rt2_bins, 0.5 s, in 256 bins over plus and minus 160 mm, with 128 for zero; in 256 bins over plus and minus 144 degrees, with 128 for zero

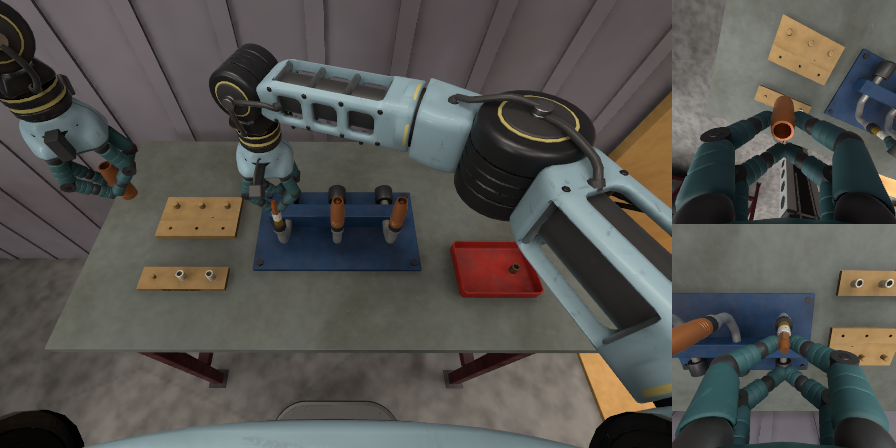R 476 111 182, 0 0 -100, -2 100 0, 5, tips 18 -10 130, 19 11 130, -19 5 128, -19 -4 128. L 439 337 263, 0 0 -100, 39 -92 0, 16, tips 19 15 130, 19 -17 130, -19 -4 127, -19 5 127. Base. Head 0 57. Camera 125 3 633, 55 0 -84, 0 -100 0

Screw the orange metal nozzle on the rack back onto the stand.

0 128 128 129 128 128 128 255 128 128 128 128 128 128 128 128 128 128 128 128 128 128 128 128 128 128 252 128 128 128 128 128 128 128 128 128 128 128 128 128 128 128 128 128
